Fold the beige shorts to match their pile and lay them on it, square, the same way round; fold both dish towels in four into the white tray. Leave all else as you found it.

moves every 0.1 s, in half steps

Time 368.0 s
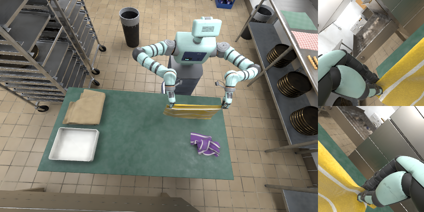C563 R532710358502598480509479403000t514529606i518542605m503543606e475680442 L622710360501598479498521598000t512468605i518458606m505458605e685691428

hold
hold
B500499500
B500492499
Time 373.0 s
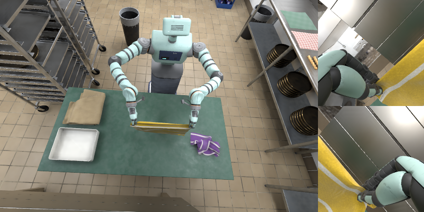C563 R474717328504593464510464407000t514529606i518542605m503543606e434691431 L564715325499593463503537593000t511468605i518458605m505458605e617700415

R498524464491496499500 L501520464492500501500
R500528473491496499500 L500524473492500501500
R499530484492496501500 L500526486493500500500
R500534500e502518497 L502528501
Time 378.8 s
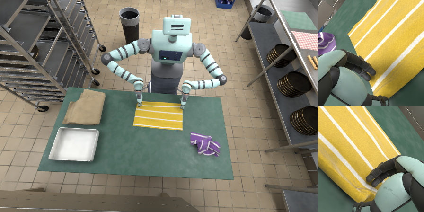C563 R476777397500599511501511401041t512512605i518566605m503566605e414705450 L566777394500600510503490599040t512487604i518434605m503435605e640725429

R501498516507500500500 L501498516509500501500
R500498517510500500500 L500498517507500500500
R500498520510500500500 L502496518508500499500
R501496523510500500500 L502496521510500500500
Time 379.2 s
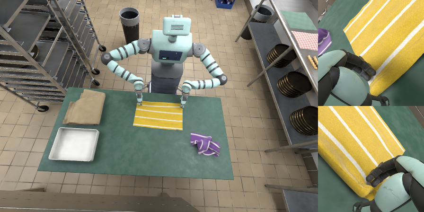C563 R476777400500599516500516401040t512513604i518566605m503566605e414704451 L566778397500599515503485599040t512487604i518434605m503434605e640724429

R501494523509500501500 L501496523510500500500
R500494520509500501500 L502494521508500499500
R500496520508500499500 L502494521507500500500
R500496520506500499500 L501496523
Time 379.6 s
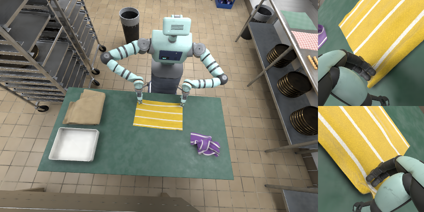C563 R476777405500597524500524403040t512513604i518566605m503566605e414703451 L566777402500597523503477597040t512487604i518435605m503434605e641723429

R501496523 L501498523503500500500
R501496523 L502498521
R499498522 L500498520
R500498520 L500498520
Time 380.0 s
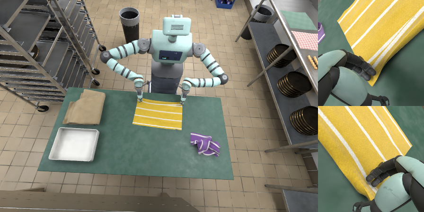C563 R476777410500597525500525403040t512513604i518566605m503566605e412702453 L567777407501597524503476597040t512487604i518435605m503434605e641723430

R500496520 L499496522
R500496520 L500496520
R502498518 L502498518
R501498516 L503498517
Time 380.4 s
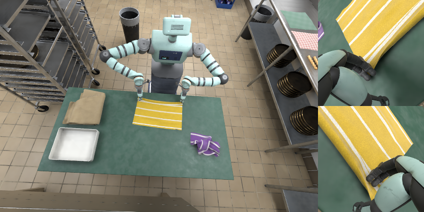C563 R476777414500597525500525403040t512513604i518566605m503566605e412702455 L566777411501597524503476597040t512487604i518435605m503434605e642723430

R501498516 L501498516
R501498516 L500498514
R499492512 L502492511
R500472507e500476503 L503472507
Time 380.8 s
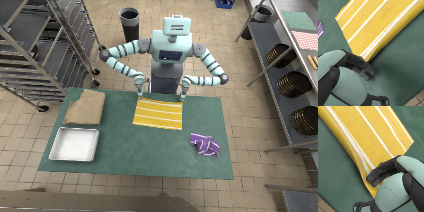C563 R476777416500597525500525403040t512513604i518566605m503566605e411702456 L566777413501597524503476597040t512487604i518435605m503434605e642722430

R502452504e502466504 L500452503
R502442501e501470508 L500442503
R502444501 L500444503
R500464503 L499464502
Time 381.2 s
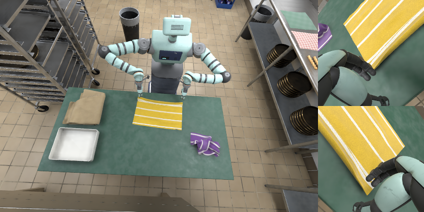C563 R476766416500597524500524403040t512513604i518566605m503566605e411694459 L567766414500597524503476597040t512487604i518435605m503434605e642714429

L499488502
hold
hold
hold
